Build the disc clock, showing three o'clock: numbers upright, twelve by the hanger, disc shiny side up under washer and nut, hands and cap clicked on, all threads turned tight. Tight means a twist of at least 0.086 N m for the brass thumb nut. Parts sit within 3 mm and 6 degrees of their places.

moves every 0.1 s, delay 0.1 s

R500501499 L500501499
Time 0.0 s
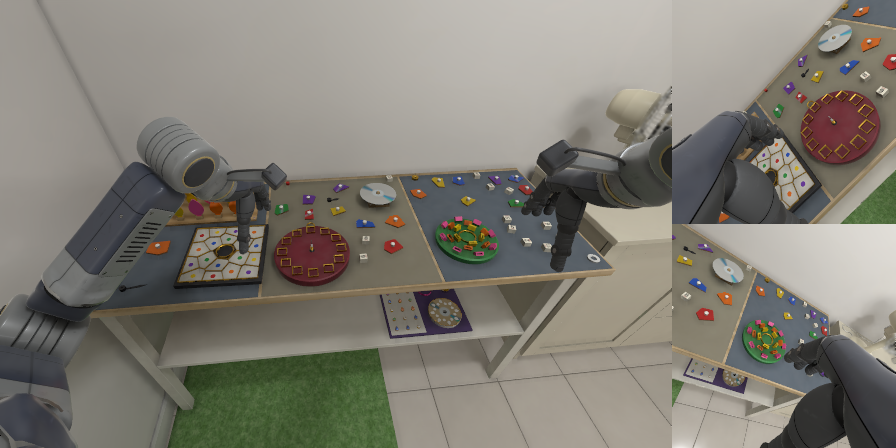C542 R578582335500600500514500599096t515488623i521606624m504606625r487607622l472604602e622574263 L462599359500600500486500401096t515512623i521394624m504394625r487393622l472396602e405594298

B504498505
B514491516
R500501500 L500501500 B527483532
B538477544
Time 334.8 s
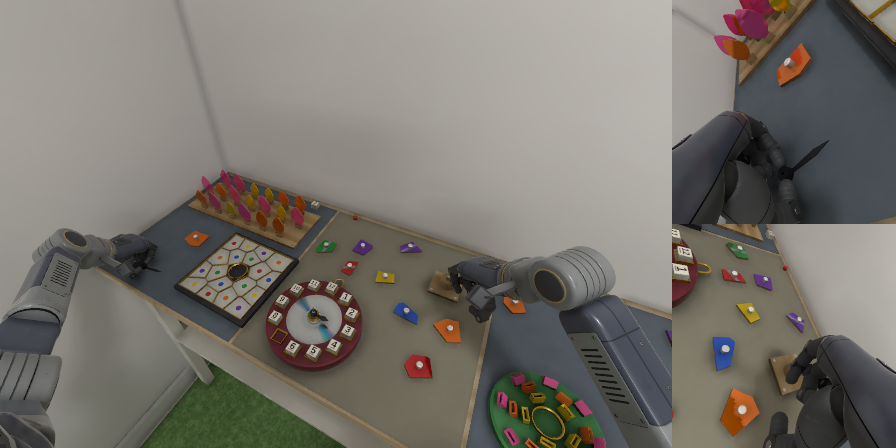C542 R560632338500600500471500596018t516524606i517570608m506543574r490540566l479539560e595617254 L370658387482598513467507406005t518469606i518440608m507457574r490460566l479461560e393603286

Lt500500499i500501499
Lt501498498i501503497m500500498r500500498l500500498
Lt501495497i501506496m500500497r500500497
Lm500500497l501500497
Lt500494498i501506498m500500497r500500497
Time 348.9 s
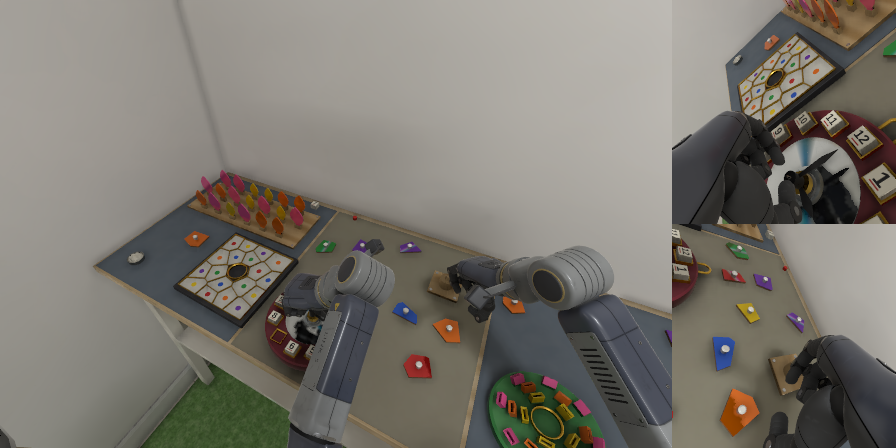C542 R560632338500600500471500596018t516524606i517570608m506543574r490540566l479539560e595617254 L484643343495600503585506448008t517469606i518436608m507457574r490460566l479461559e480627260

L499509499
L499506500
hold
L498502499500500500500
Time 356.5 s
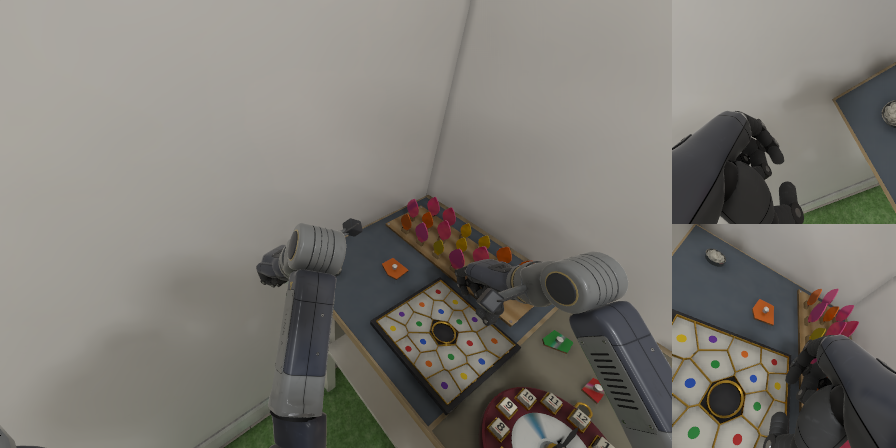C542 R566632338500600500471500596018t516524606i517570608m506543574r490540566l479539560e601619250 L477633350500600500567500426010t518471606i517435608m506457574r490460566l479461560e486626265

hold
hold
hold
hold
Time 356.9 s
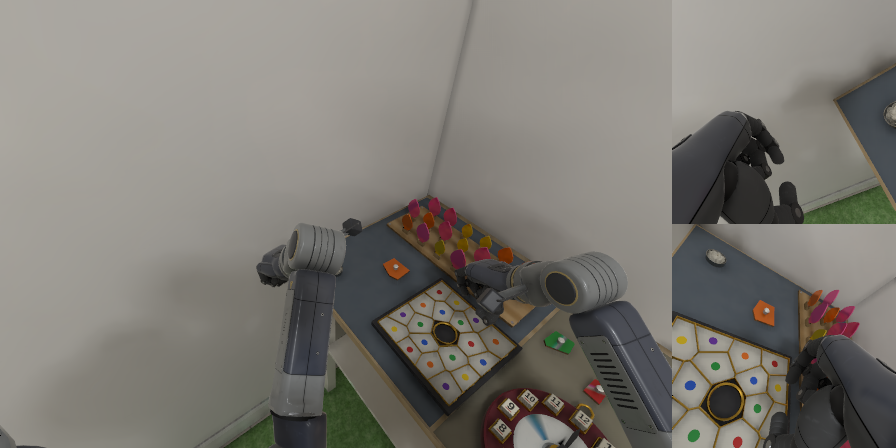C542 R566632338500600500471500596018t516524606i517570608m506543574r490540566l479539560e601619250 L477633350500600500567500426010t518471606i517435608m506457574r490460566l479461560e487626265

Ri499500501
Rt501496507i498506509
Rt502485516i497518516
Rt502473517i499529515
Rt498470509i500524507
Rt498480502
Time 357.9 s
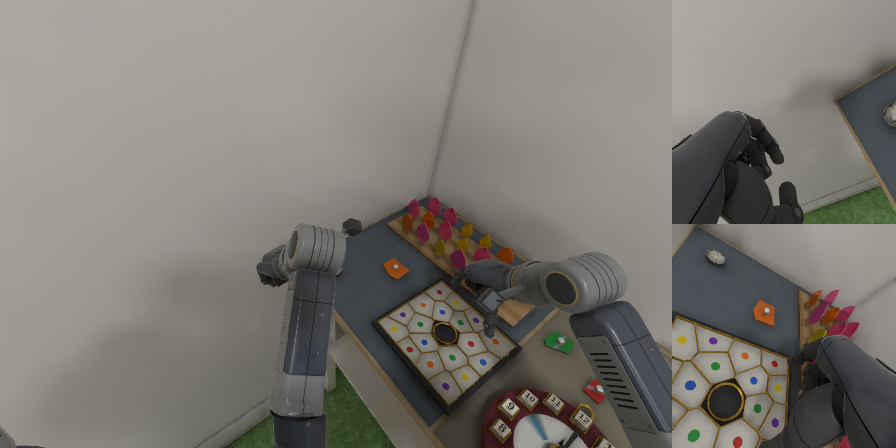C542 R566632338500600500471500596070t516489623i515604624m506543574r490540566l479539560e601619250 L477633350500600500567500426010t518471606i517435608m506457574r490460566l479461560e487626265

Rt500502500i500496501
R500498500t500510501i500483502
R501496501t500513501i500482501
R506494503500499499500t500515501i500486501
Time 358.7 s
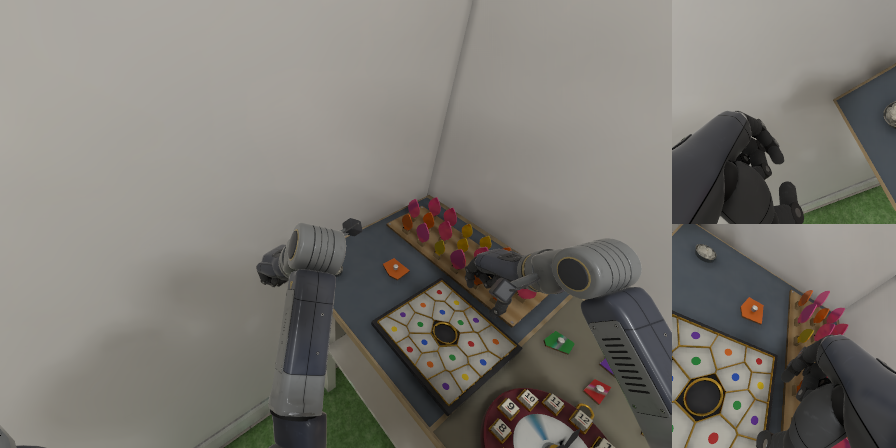C542 R572629342504600502469500595035t516511624i515578625m506543574r490540566l479539560e604616253 L477633350500600500567500426010t518471606i517435608m506457574r490460566l479461560e487626265

R525499516502497495500t500510500i500495500
R525500516502497495500t500503500i501493499
R525500515502497495500t500498500i500499500
R524499515502497495500t500503499i500496499
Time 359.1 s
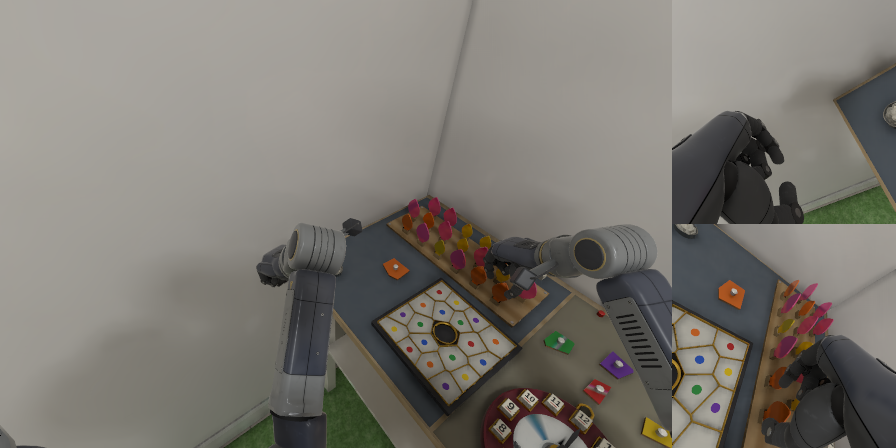C542 R584628349511599504464500593021t516521624i516570625m506543574r490540566l479539560e607611255 L477633350500600500567500426010t518471606i517435608m506457574r490460566l479461560e487626265

R524499515503497495500t501519496i502484496m500500498r500500498l500500498e508486507
R524499515503497495500t499503500i499500500m500500501r500500501l500499500
R525500515503498495500t499498501m500500501r500500501
R525500516502498495500t499492502r500500501l500500501
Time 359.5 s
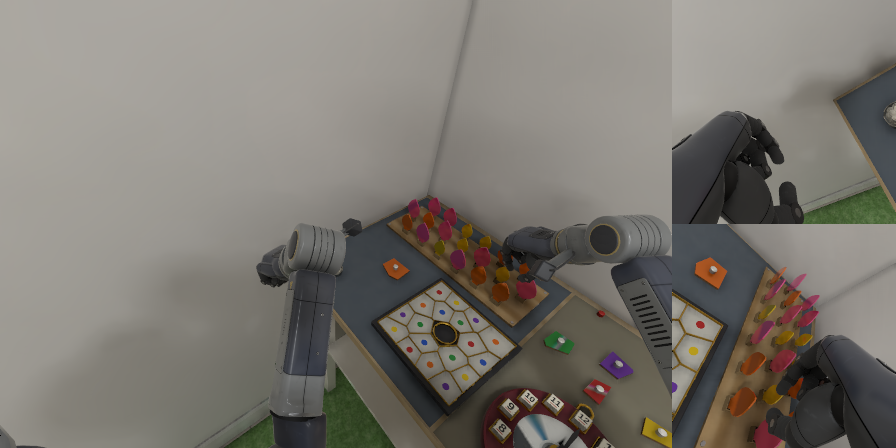C542 R595628356518598508460500592010t515529623i516564624m506543574r490540566l479539559e609607258 L477633350500600500567500426010t518471606i517435608m506457574r490460566l479461560e487626265

R524500515502497495500
R524501515503497495500
R525503515503497495500
R525506515503497495500
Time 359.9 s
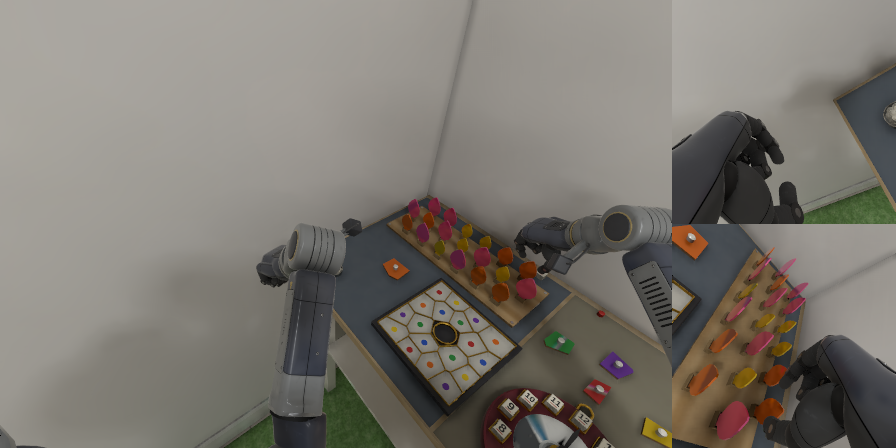C542 R607628363524596512456500590019t515523625i515571625m506543574r490540566l479539560e610603261 L477633350500600500567500426010t518471606i517435608m506457574r490460566l479461560e487626265

R524511515503497495500
R524519515503497495500
R523525515503497495500
R520527512502498495500
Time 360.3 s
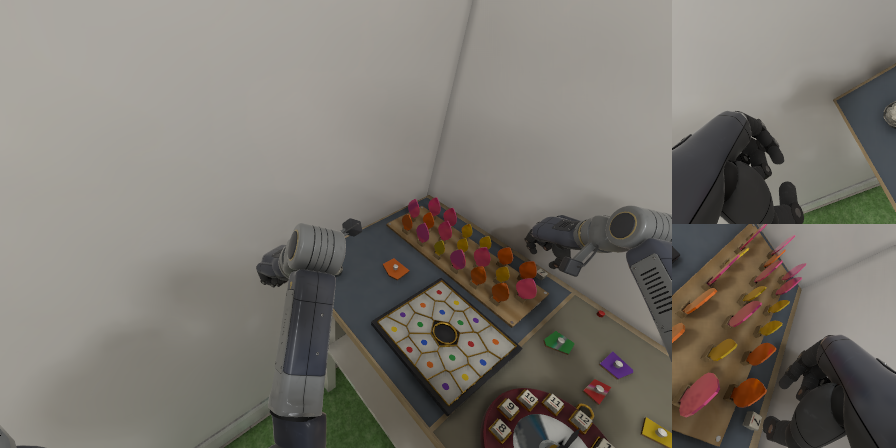C542 R618635371530594517452500588019t515523625i515571625m506543574r490540566l479539560e610601265 L477633350500600500567500426010t518471606i517435608m506457574r490460566l479461560e487626265

R515527509502499497500
R509522505502499498500
R503514501
R500507499
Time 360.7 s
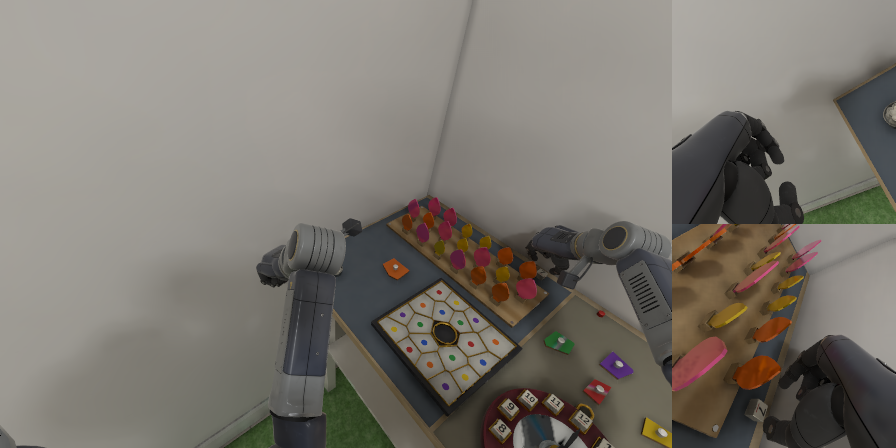C542 R624645374534592519450500587019t515523625i515571625m506543574r490540566l479539560e607602268 L477633350500600500567500426010t518471606i517435608m506457574r490460566l479461560e486626265

hold
hold
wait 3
R500498499e504494501
hold
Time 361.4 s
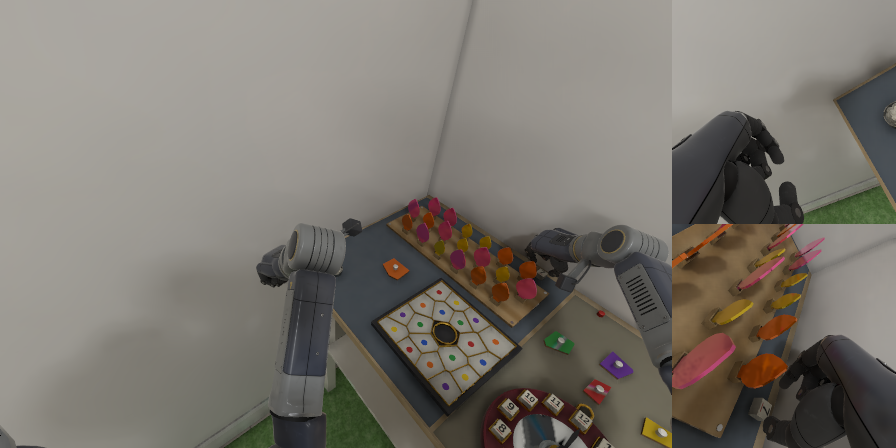C542 R624646374534592520450500587019t515523625i515571625m506543574r490540566l479539560e606603268 L477633350500600500567500426010t518471606i517435608m506457574r490460566l479461560e487626265

hold
hold
R499503499500501500500
R500507500500503500500
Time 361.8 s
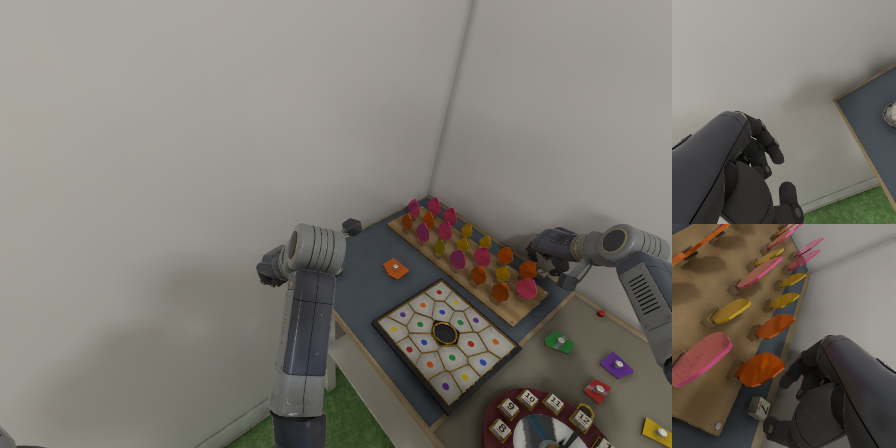C542 R625646374534592520450500587019t515523625i515571625m506543574r490540566l479539560e607602268 L477633350500600500567500426010t518471606i517435608m506457574r490460566l479461560e487626265

R502511501500504500500
R504514502500504500500t500506500i500497500
R505514502500503500500i500490500
R504513501500502499500t500506500
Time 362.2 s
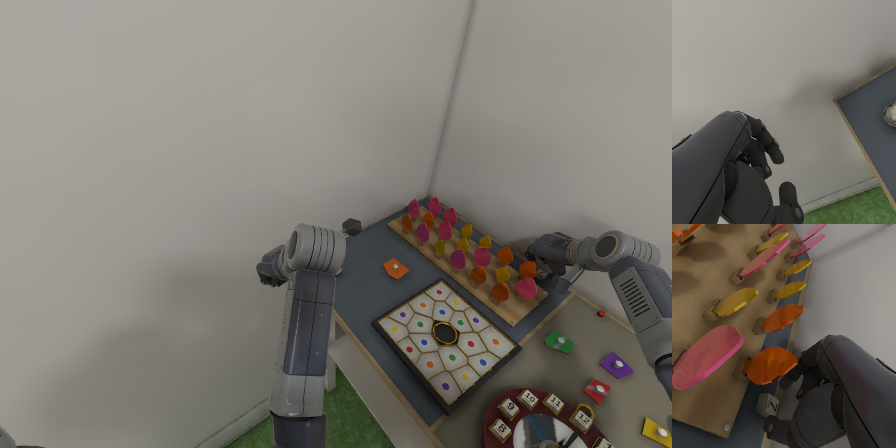C542 R626651375535592517455500589016t515525625i515569625m506543574r490540566l479539560e606603268 L477633350500600500567500426010t518471606i517435608m506457574r490460566l479461560e487626265

R502509501t500505500i500495500
R501506500t500505500i500497500
Rt501503499i501497499
Rt501508497i502490497m500500498r500500498l500500498
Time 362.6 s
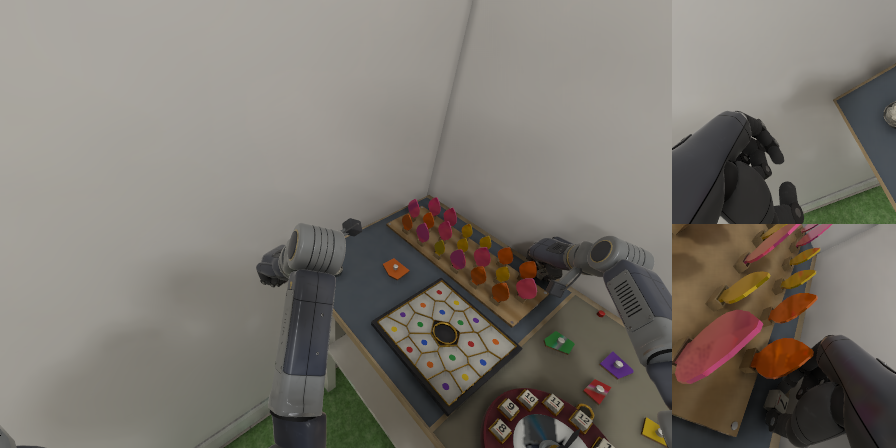C542 R628654376536592517456500590008t515530625i515563626m506543574r490540566l479539560e605604270 L477633350500600500567500426010t518471606i517435608m506457574r490460566l479461560e487626265

Rt502513496i503484495m500500497r500500497l501500497
Rt501514495i502485495m500500497r500500497
Rt501515496i502485495m500500497r500500497l501501497
Rm500500497r500500497
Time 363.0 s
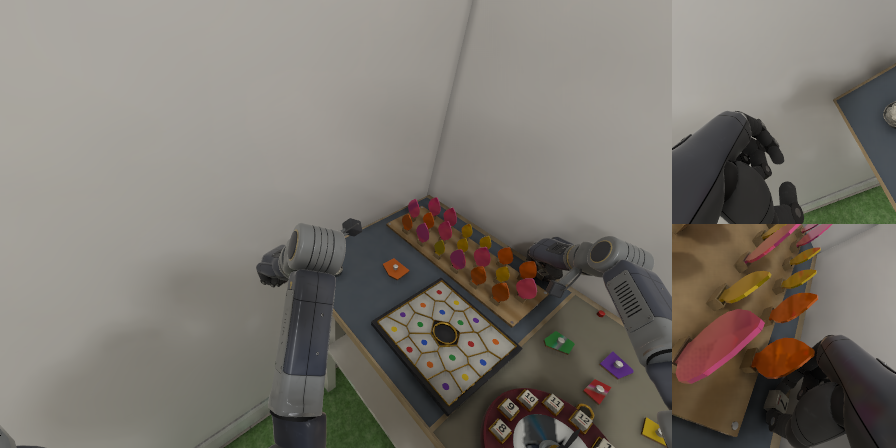C542 R628654376536592517456500590006t515531624i516560625m506543571r490540563l479539557e605604270 L477633350500600500567500426010t518471606i517435608m506457574r490460566l479461560e487626265

Rm500500497r500500497l500500498
Rm500500497r500500497l500500498
hold
Rt502515495m500500497r500501497l500501498
hold
R499497499m500500497l500501498
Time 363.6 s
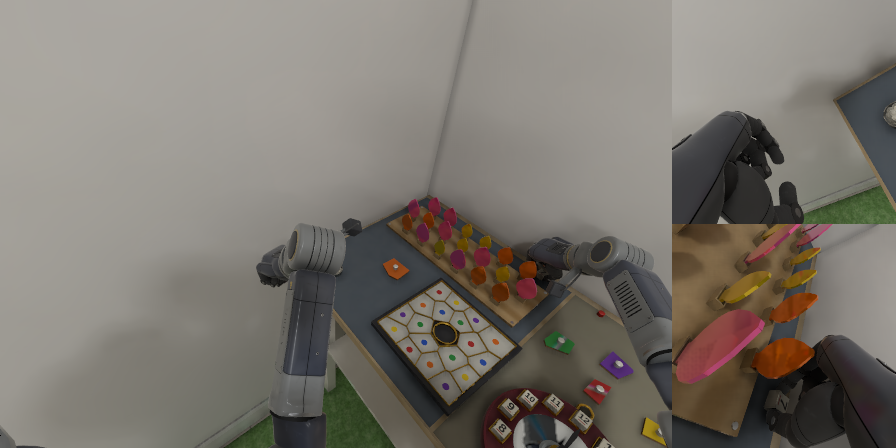C542 R628654376536592517456500590006t515531624i516560625m507544566r490541558l479540553e605604270 L477633350500600500567500426010t518471606i517435608m506457574r490460566l479461560e487626265

R498493499r500501499
R495484497
R492475494m500501498r499501499l500501499
R487464490
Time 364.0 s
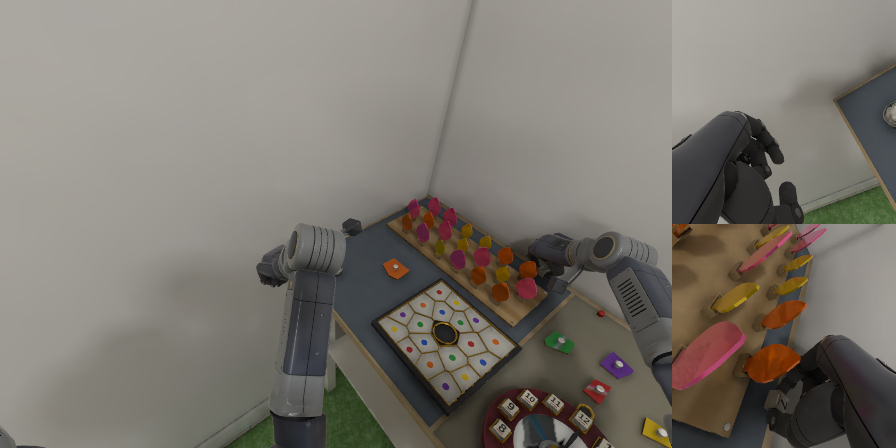C542 R626649375536592517456500590006t515531624i516561625m507544564r490542557l478541551e605603269 L477633350500600500567500426010t518471606i517435608m506457574r490460566l479461560e487626265

R481457487e513491490
R478452484r500501499
R476452483
R478458485
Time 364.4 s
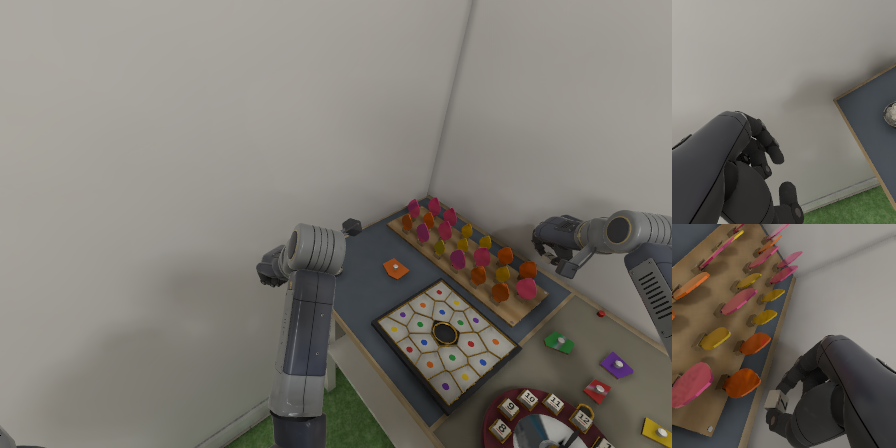C542 R618630369536592517456500590006t515531624i516561625m507545562r490542556l478542551e610601264 L477633350500600500567500426010t518471606i517435608m506457574r490460566l479461560e487626265

R481467487
R487478491
R492488494
R496495497
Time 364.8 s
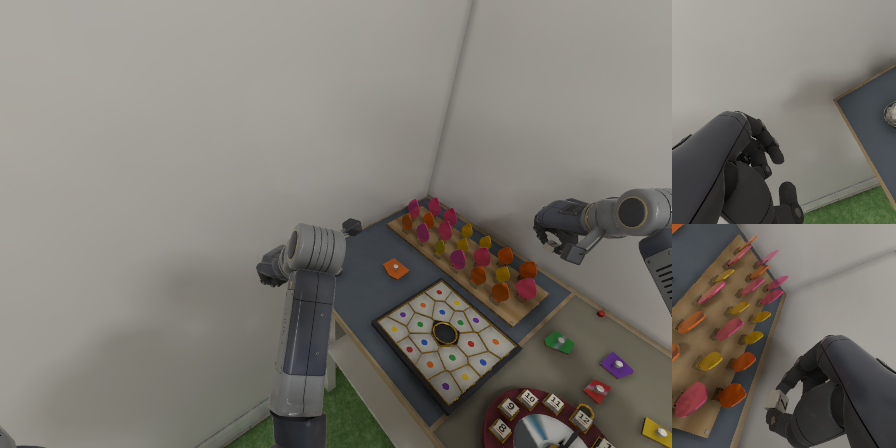C542 R612617365536592517456500590006t515531624i516561625m507545562r490543556l478542551e613599262 L477633350500600500567500426010t518471606i517435608m506457574r490460566l479461560e487626265

hold
hold
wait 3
B500500496
B500499488
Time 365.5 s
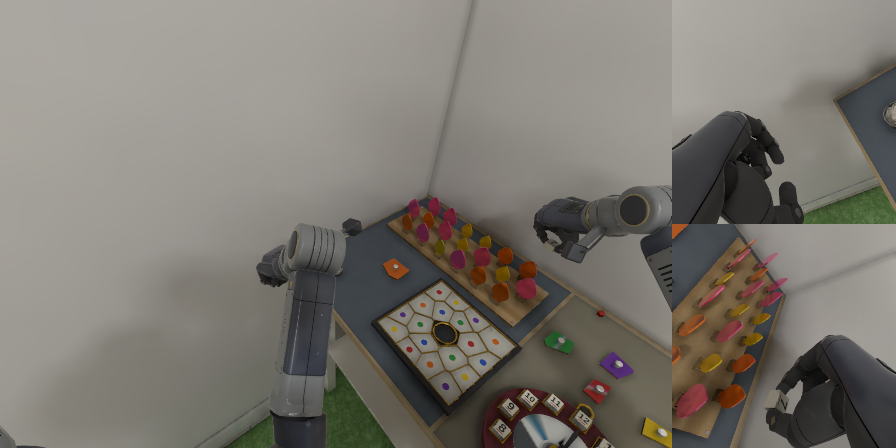C542 R611617364536592517456500590006t515531624i516561625m507545562r490543556l478542551e613598262 L477633350500600500567500426010t518471606i517435608m506457574r490460566l479461560e487626265

B500499480
B500499472
B499499464
B499498456
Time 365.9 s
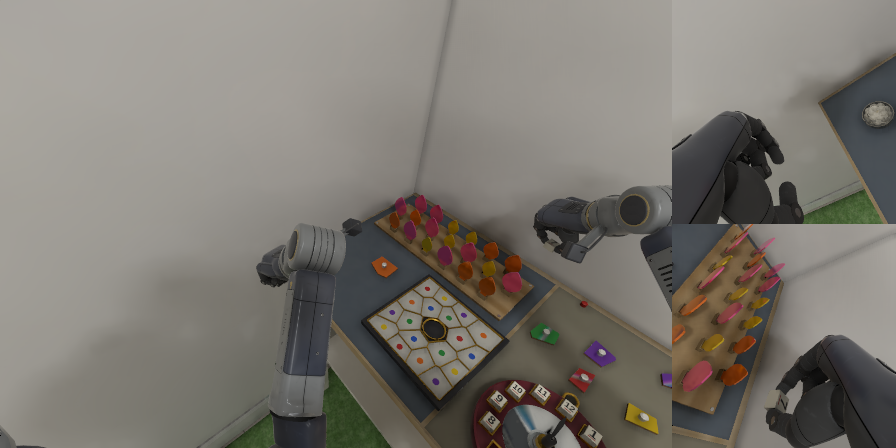C542 R611617364536592517456500590006t515531624i516561625m507545562r490543556l478542551e613598262 L477633350500600500567500426010t518471606i517435608m506457574r490460566l479461560e487626265

B500498449
B500497443
B499497437
B499497432
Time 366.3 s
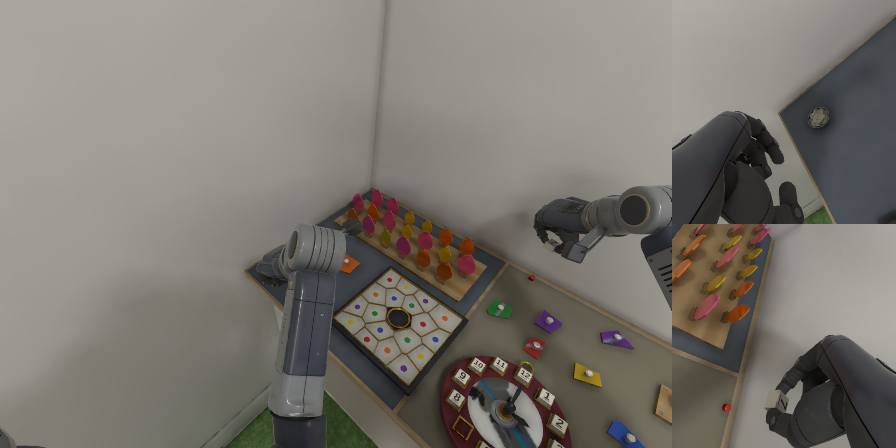C542 R611617364536592517456500590006t515531624i516561625m507545562r490543556l478542551e613598262 L477633350500600500567500426010t518471606i517435608m506457574r490460566l479461560e487626265

B499497428
B499497424
B499497421
B499497419
